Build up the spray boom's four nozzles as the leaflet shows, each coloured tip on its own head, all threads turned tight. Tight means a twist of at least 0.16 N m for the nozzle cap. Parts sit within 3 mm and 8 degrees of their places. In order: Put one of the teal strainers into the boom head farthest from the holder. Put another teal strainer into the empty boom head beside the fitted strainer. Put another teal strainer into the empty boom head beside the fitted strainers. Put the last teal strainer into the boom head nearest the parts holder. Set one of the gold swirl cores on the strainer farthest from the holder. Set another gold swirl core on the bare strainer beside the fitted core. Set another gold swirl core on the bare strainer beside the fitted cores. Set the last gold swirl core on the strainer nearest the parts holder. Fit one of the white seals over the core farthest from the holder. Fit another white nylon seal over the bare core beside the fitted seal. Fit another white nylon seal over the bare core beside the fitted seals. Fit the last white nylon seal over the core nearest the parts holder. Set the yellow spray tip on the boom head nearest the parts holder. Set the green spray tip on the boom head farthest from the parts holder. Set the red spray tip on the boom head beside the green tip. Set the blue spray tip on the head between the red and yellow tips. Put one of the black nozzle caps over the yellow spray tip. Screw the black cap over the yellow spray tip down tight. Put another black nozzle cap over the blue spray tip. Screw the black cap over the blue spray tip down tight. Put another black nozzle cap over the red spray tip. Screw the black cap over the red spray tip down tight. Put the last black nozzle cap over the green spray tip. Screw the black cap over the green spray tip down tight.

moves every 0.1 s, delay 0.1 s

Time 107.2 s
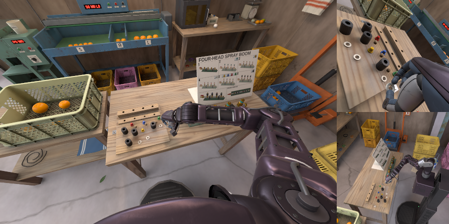C552 R500622327500600500427500568007t514525591i515552592m506537557r492535550l482534546e584576301 E491552

R550485518500502500500
R551485518500502500500
R551486519500503499500
R551488519500503499500
R551492519
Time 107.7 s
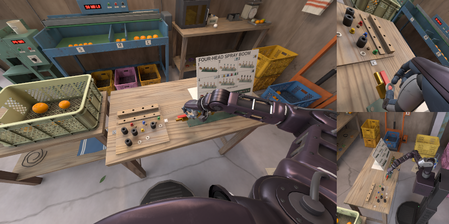C552 R527614337500600500430500571007t514525591i515551592m506537557r492535550l482534546e601564287 E491552

R551495519500502500500
R552497519500503500500
R553498519
R552498519500502499500
R552498519500502499500
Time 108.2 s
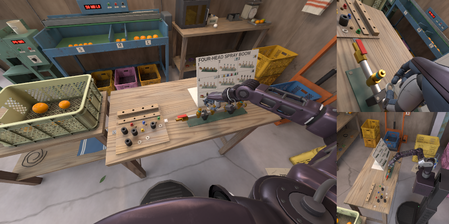C552 R555611348500600500433500574007t514525591i515551591m506537557r492535550l482534546e608558277 E491552

R552498519500502499500
R552499519500502499500
R552499519500502499500
R552498519501502500500t501504498i500497499e495500512
R551498519501502499500e491503517
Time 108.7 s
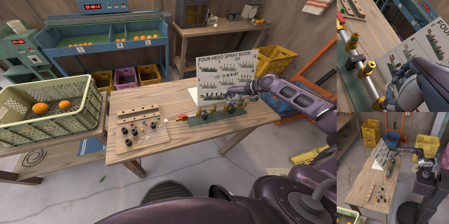C552 R583610358500600499435501576007t514525591i515551591m506537557r492535550l482534546e607558277 E491552

R548500518501502499500e488505523
R540505514500502499500e485509523
R527506510500502499500e487508520
R514509504e490506514
R505505501t500503499
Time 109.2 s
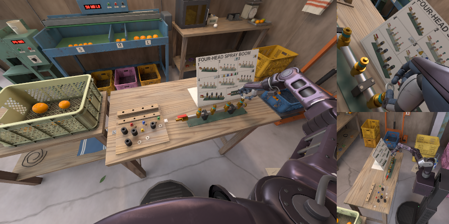C552 R606612367499600500438500579006t515525591i515551592m506537557r492535550l482534546e600561288 E491552

hold
hold
hold
hold
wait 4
R499501500
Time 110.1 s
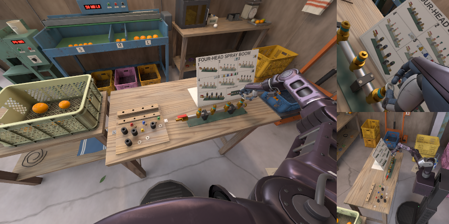C552 R606613367500600500438500579006t515525591i515551592m506537557r492535550l482534546e600561289 E491552

R500503500
R500505500
R500506499
R499506499
R499506499
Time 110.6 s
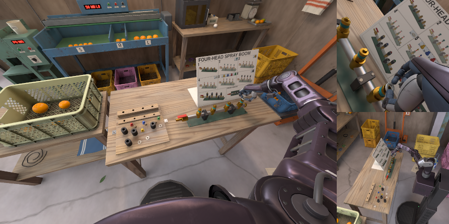C552 R607616367500600500438500579006t515525591i515551592m506537557r492535550l482534546e599562290 E491552

R499504499
hold
hold
hold
Rt500501499i500498499
R498499499500499500500t501500500i500499500
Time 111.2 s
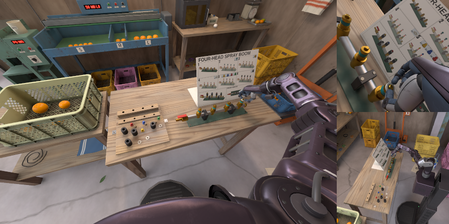C552 R607617367500600500438500579006t515525591i515551592m506537557r492535550l482534546e599563290 E491552

Rt500498500i500502500
R499498499500499500500t499496500i499505500
R499492499t499495501i499508500m500500501r500500501l500500501
R496485498t499497500m500500503r500500502
R485482495500499500500i500503500m500500504l500500501
